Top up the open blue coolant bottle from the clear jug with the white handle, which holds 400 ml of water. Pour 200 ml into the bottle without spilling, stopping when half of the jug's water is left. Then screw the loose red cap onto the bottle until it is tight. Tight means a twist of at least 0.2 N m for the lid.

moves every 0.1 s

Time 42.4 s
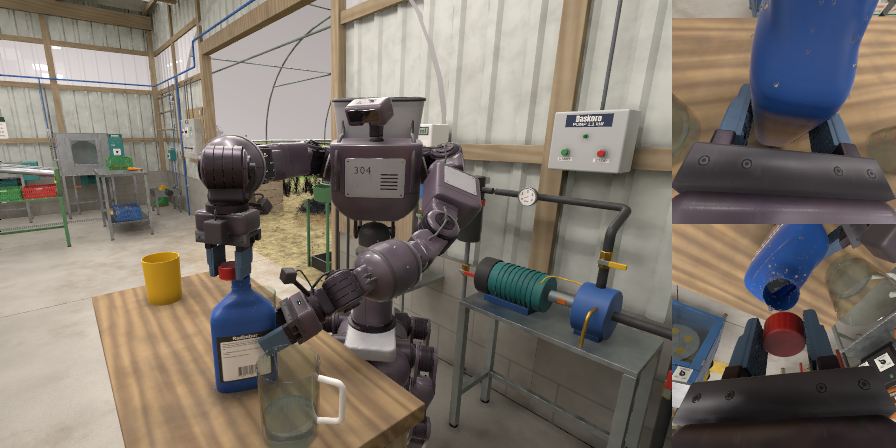C513 R454558399500600499597500474039e448518486 L463597408414542472469501595056e565562480

hold
hold
hold
R500501506502500493500
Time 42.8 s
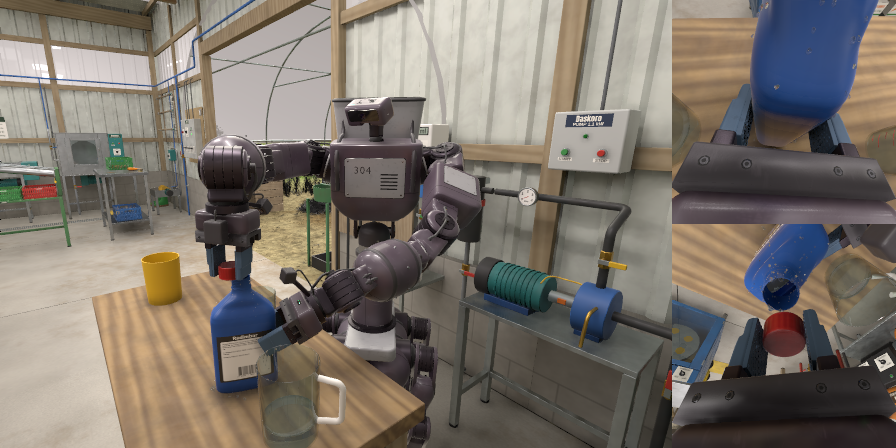C513 R454558399500600499597500474039e448518486 L463597408414542472469501595055e565562480

R500502513503500487500
R499504516503500483500
R500504515503500484500
R503505510502500490500
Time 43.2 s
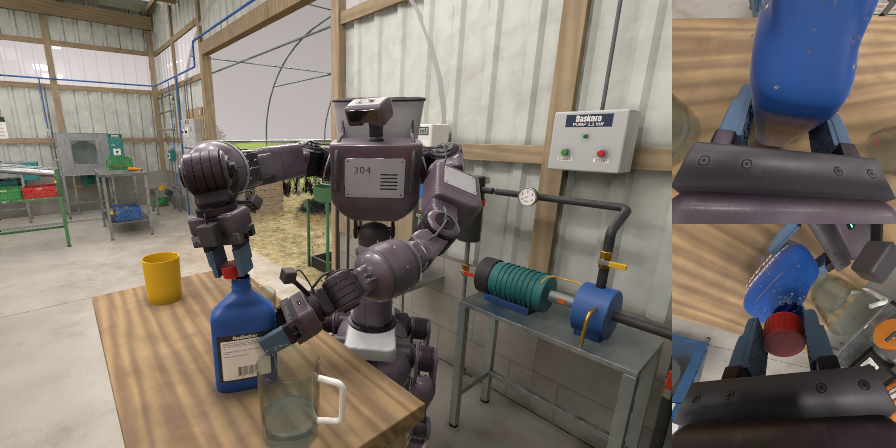C513 R454560405521598504594480474039e438522489 L463597408414542472469501595055e565562480

R505506505501500496500
R506505501
R505503500
R504501500
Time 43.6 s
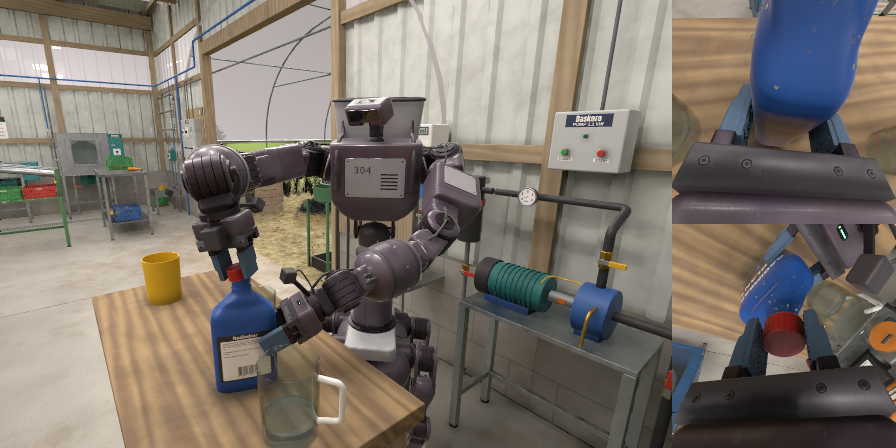C513 R456561406523597504594479473039e437524490 L463597408414542472469501595055e565562480

R502501501500500501500
R502502500499500506500
R502502500498500512500
R502502500497499515500
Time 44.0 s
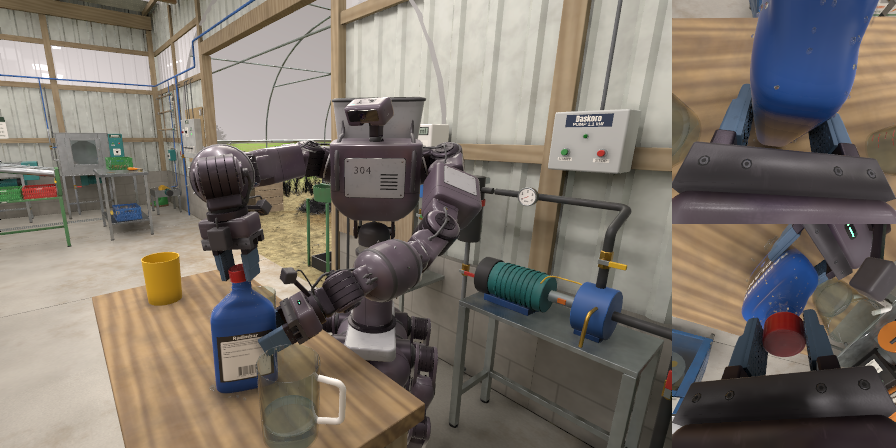C513 R457562406512599502596489474039e436523490 L463597408414542472469500595055e565562480

R500503500497499515500
R499505500498500510500
R499507500
R500508500
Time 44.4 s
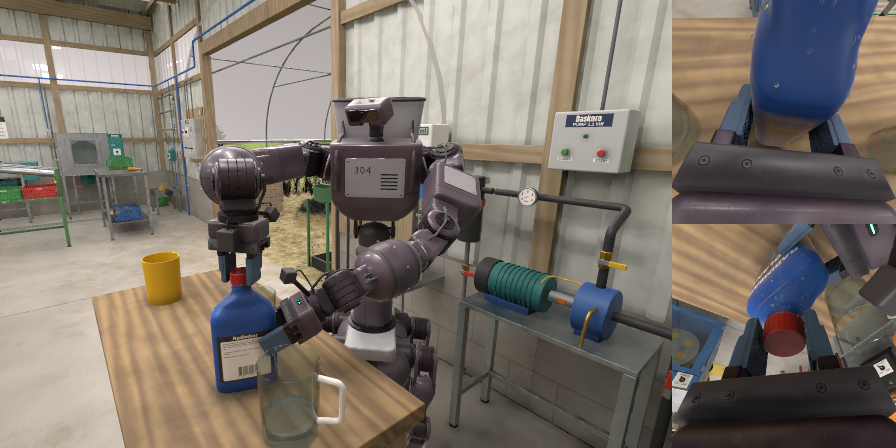C513 R456564406500600500597500474039e436523490 L463597408414542472469501595055e565562480

R500507500
R500504500
L500500500
hold
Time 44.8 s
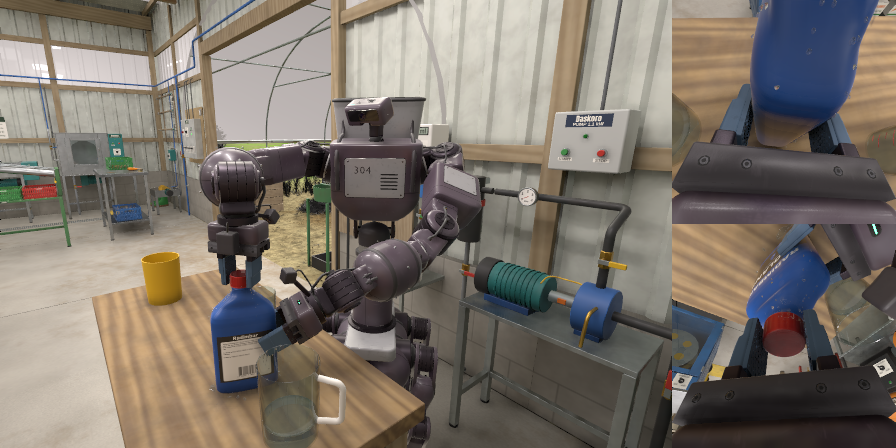C513 R456565406501600499597499474039e436523490 L463597408414542472469501595055e565562480

hold
R500503500500521500500
R501503499500542500500e503506499
R501503499500553500500
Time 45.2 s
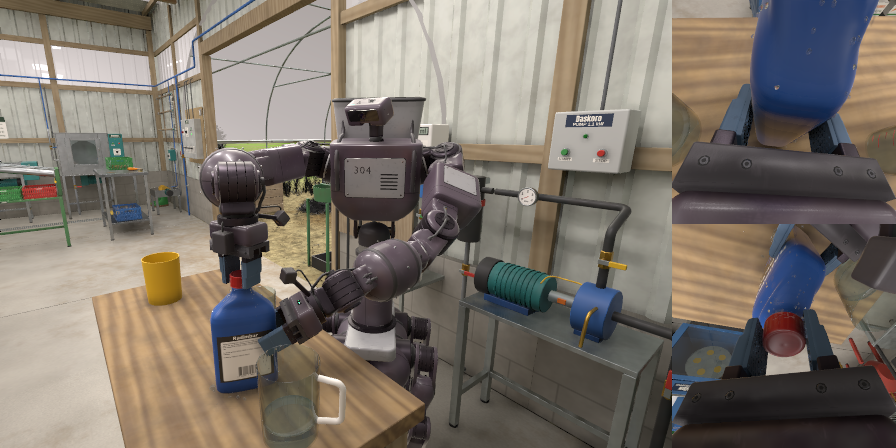C513 R456565406501600500581499442039e436524490 L463597408414542472469501595055e565562480

R501504499500554500500
R500504500499555500500
R500504499499555500500
R500504499499555500500
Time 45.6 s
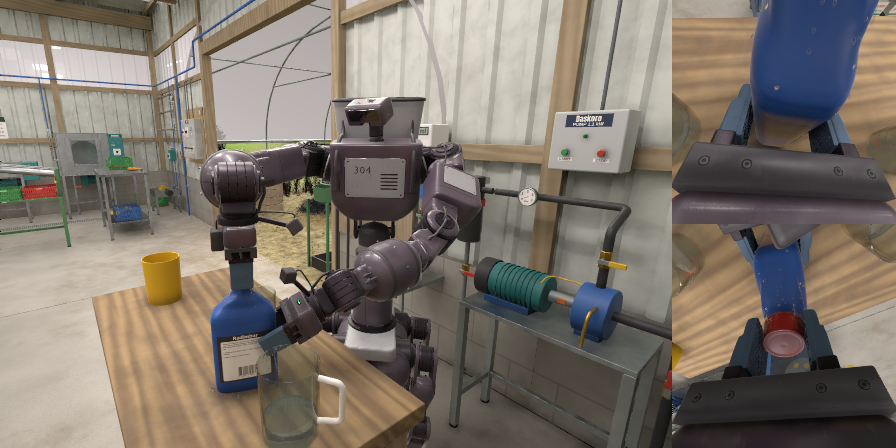C513 R456565406501600500520500402039e437525490 L463597408414542472469501595055e565562480

R501504498499555500500
R500504499499555500500
R500504499499554500500
R500504499499554500500
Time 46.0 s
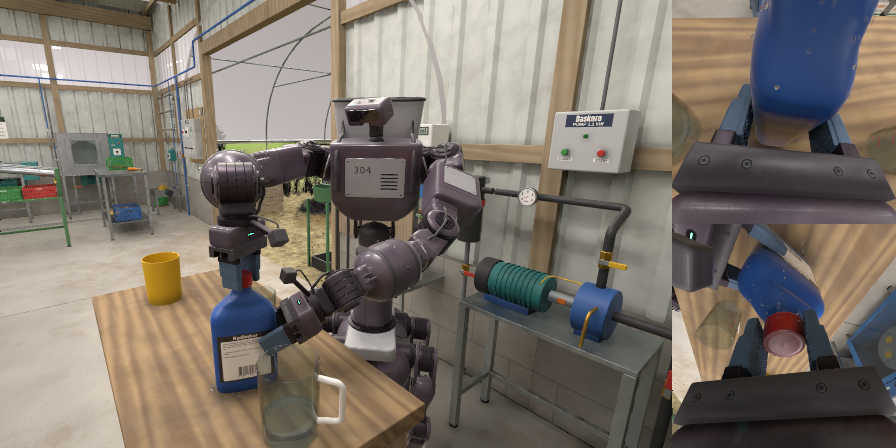C513 R456565406501600501448501415039e437525490 L463597408414542472469501595055e565562480

R500504498499555500500
R500504498498555501500
R500504499498555501500
R499504499499555501500e500508501
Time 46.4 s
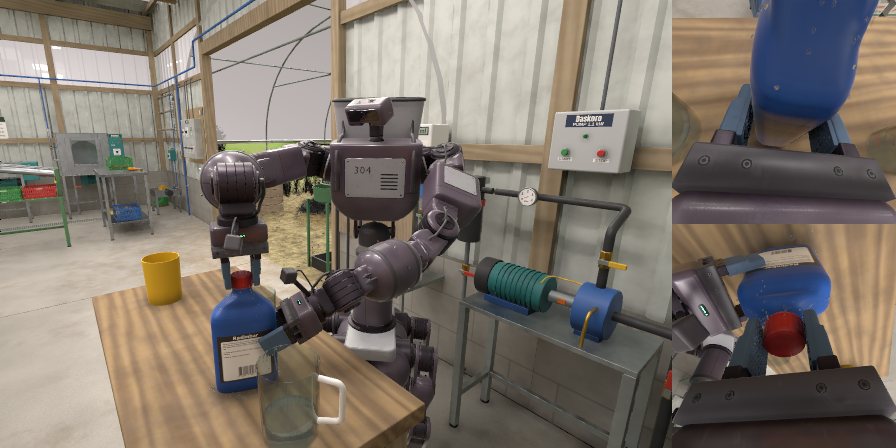C513 R456565406501600500403501474039e438526490 L463597408414542472469501595055e565562480

R499505499499555501500e501508500
R499505499499555501500
R499505500499555501500
R499505500500555501500
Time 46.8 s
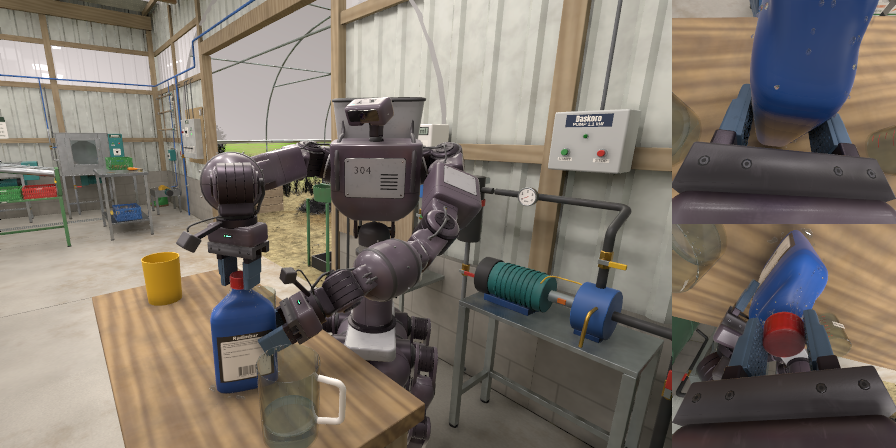C513 R456565406501600500412501547039e438528490 L463597408414542472469501595055e565562480

R500505500500555501500
R500505500500555500500
R500505500499554500500
R500505500500554500500
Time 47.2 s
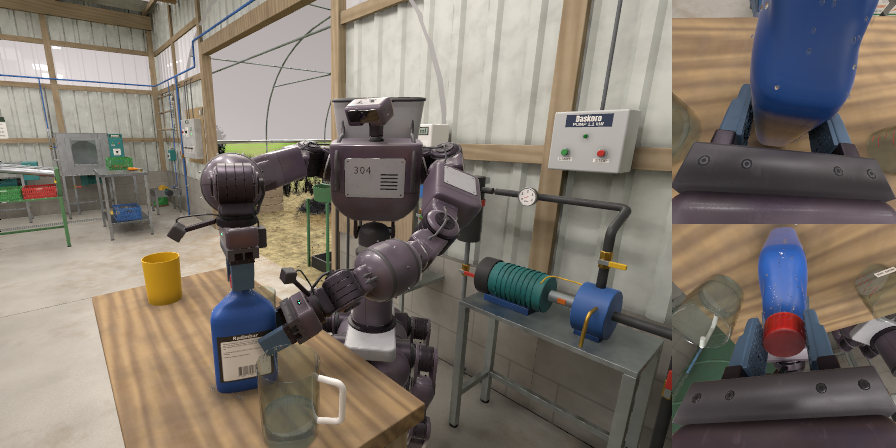C513 R456565406501600500468500595039e438529490 L463597408414542472469501595055e565562480

R500505500500554500500
R500504500499548500500
R500504500499540500500
R500504499500531500500
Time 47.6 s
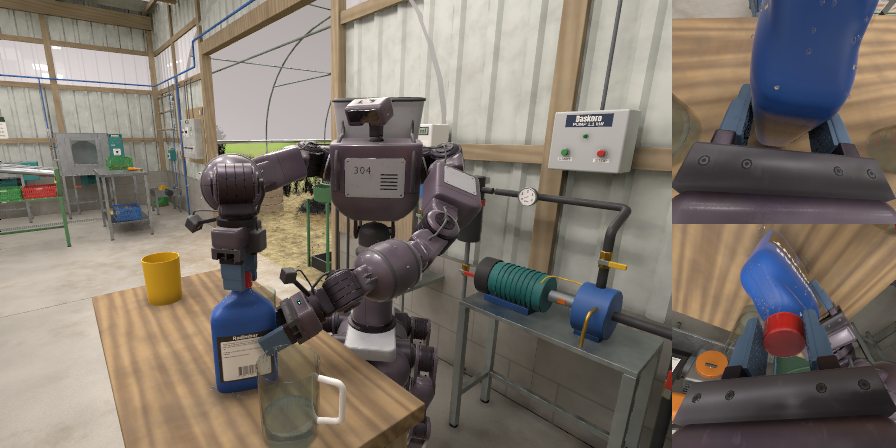C513 R456566406501600500527500596039e437530490 L463597408414542472470501595056e565562480

R501504499500525500500
R500504499499519500500
R500504499499515500500
hold
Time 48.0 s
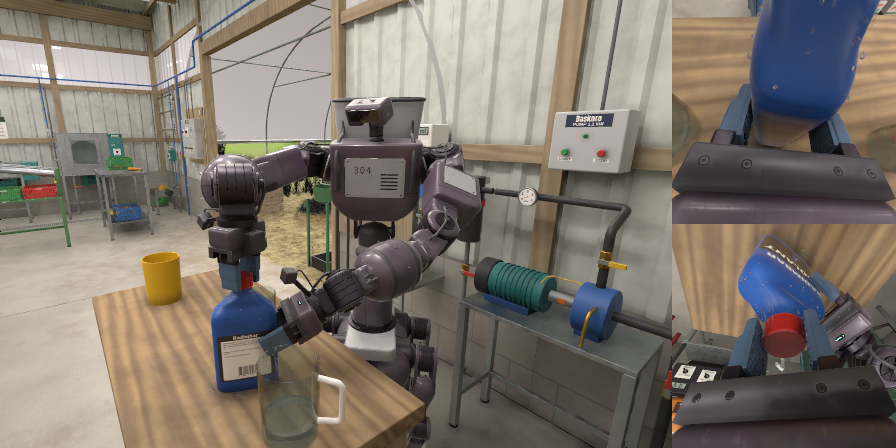C513 R456566406501600500547499588039e438530490 L463597408414542473470500595056e565562480

R500504499500505500500
R500504499
hold
hold
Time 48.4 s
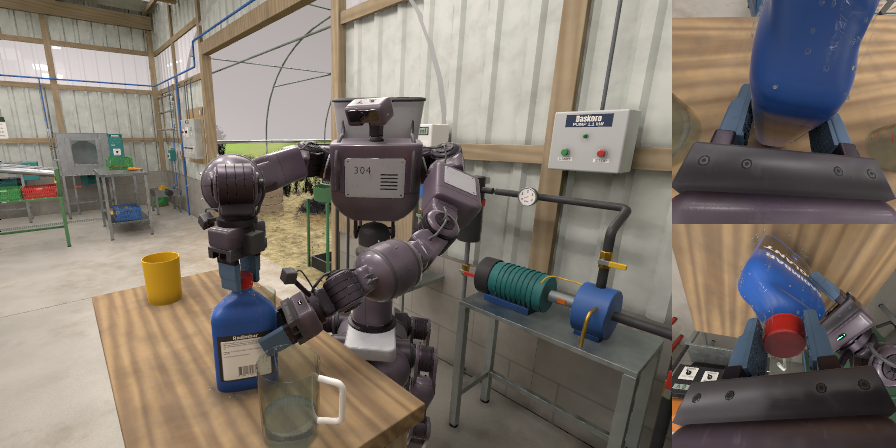C513 R456566406501600501548499588039e438530490 L463597408414542473470500596056e565562480

hold
hold
hold
hold
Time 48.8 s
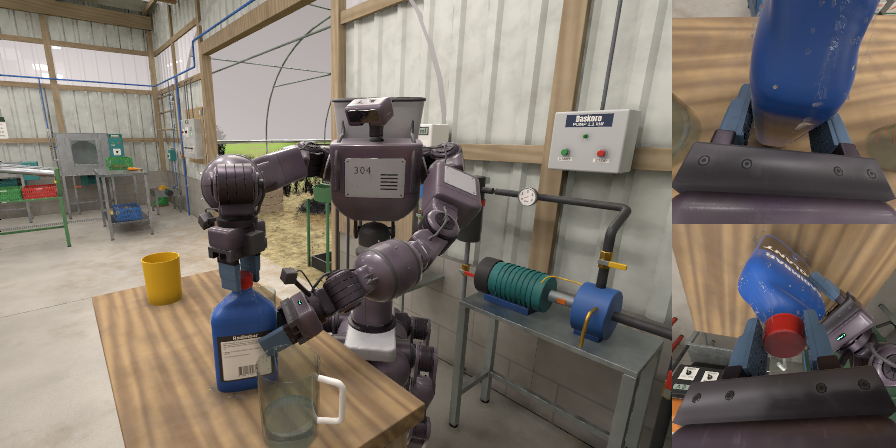C513 R456566406501600501548499588039e438530490 L463597408414542473470500595056e565562480

hold
hold
hold
hold
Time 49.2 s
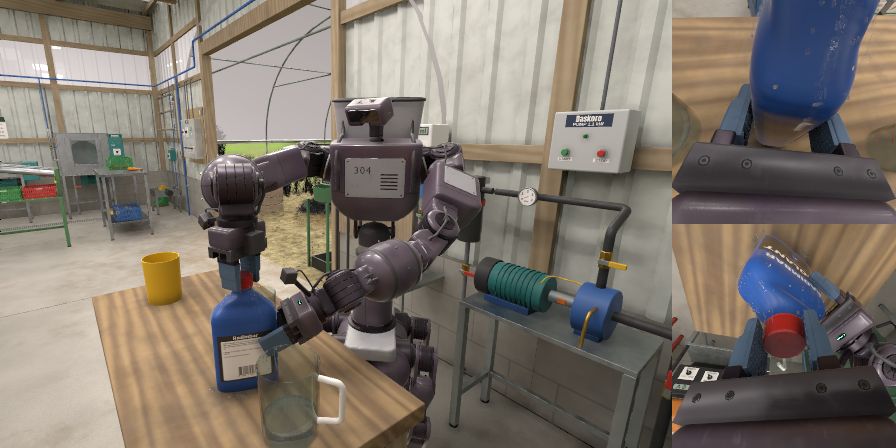C513 R456566406501600501548499588039e438530490 L463597408414542473470500595056e565562480

hold
hold
hold
hold
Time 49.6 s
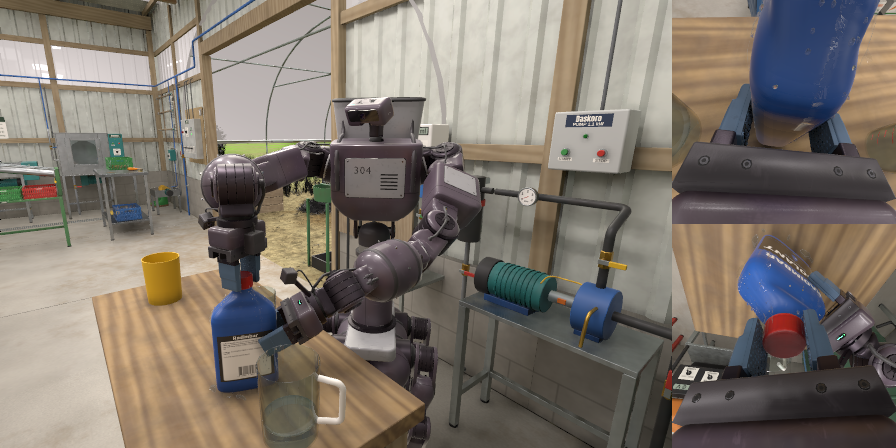C513 R456566406501600501548499588039e438530490 L463597408414542473470500595056e565562480

R500504499499503500523 L499500500499499500534
hold
hold
hold
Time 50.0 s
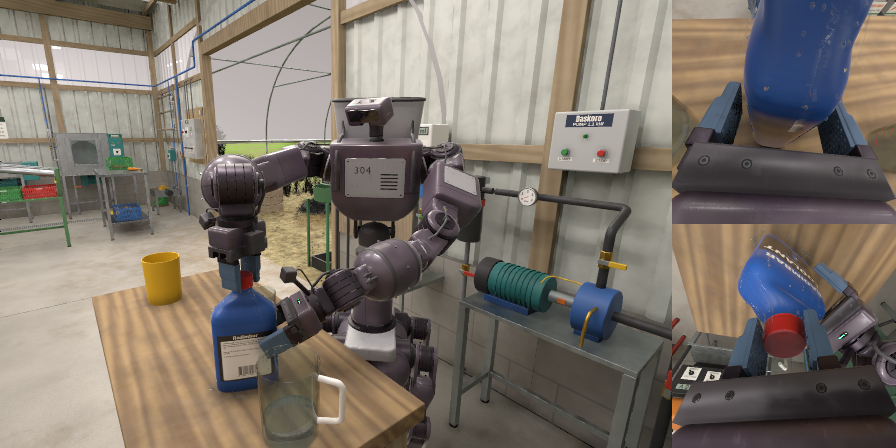C513 R456566406501600500550499587047e438530490 L463597409414542472470501595086e565562480

L500501498500499500500
L500501499
R500504500500500501500
hold
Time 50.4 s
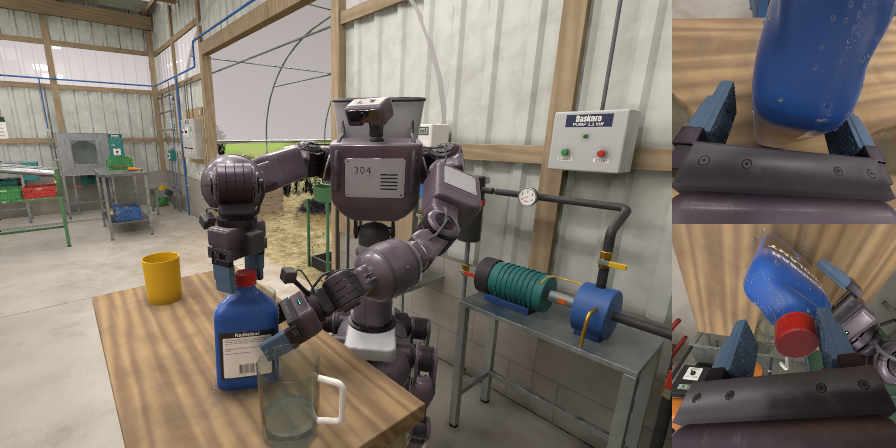C513 R456566406501600500550499587062e438530490 L463597408414542472469501595090e565562480

hold
R500491500 L512493503
R500477499e502491499 L523485507
R501465499 L533480510
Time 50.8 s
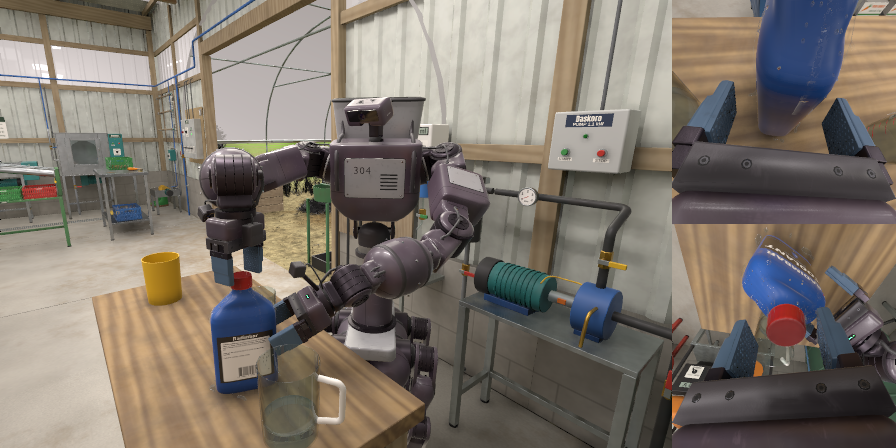C513 R456560406500600500550500587062e438528490 L469593410414542472469501595090e574562477

R502469501 L530480512
R498473500 L526485509
R499478499 L521488507
R501486500 L513493505
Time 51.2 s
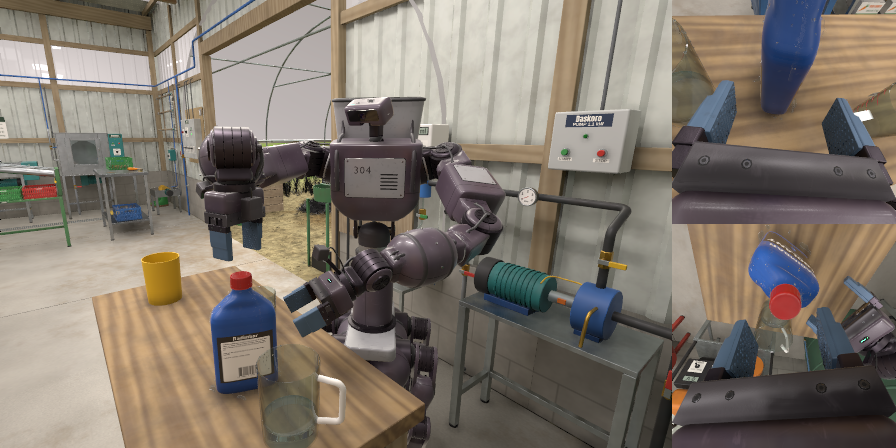C513 R456550406500600500550500587062e439522489 L479587413414542472469501595090e590559474

L505496502
hold
hold
hold
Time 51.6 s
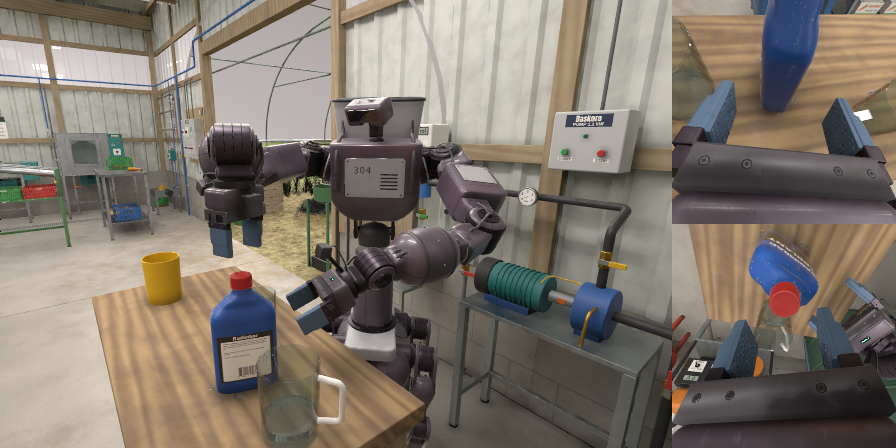C513 R456549406500600500550500587062e439522489 L479586413414542472469501595090e592559474

hold
hold
L500501500
hold
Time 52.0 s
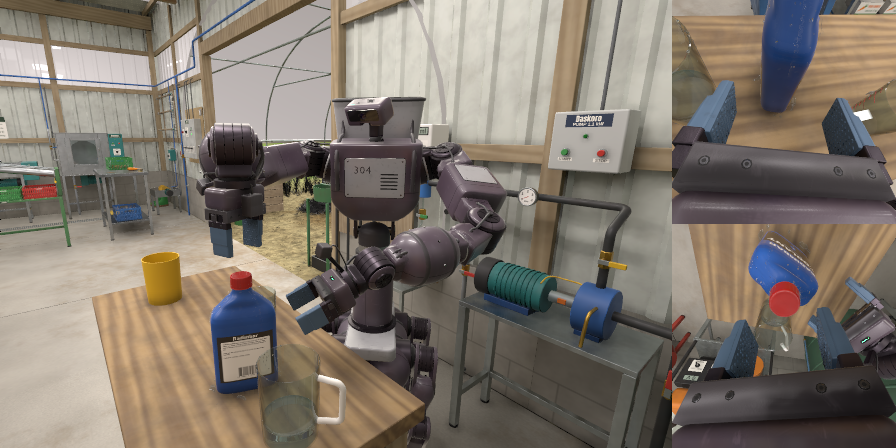C513 R456549406500600500550500587062e439522489 L479586414414542472469501595090e592559474

hold
hold
hold
hold
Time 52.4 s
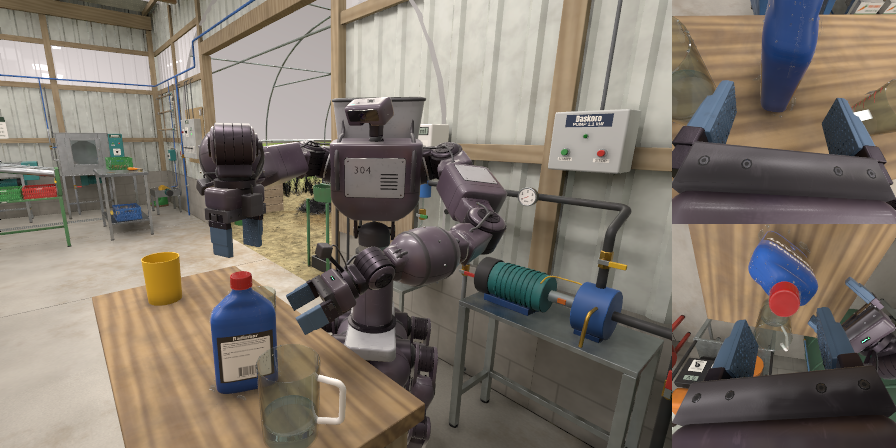C513 R456549406500600500550500587062e439522489 L479586414414542472469501595090e592559474

hold
hold
hold
hold
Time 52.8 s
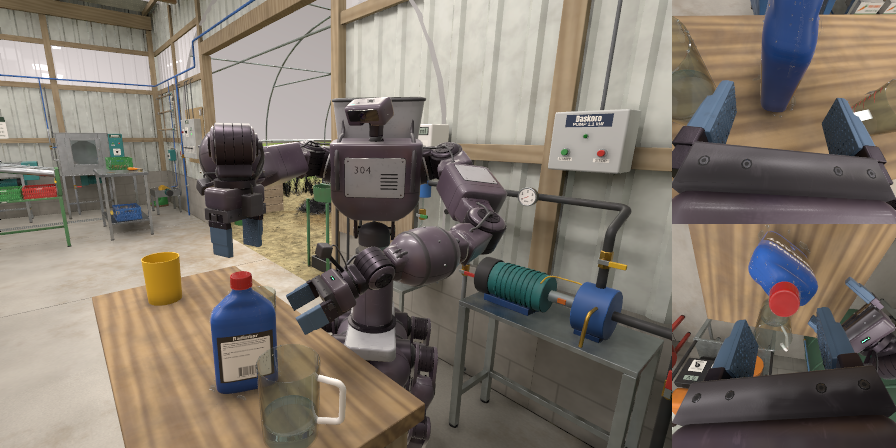C513 R456549406500600500550500587062e439522489 L479586414414542472469501595090e592559474

done
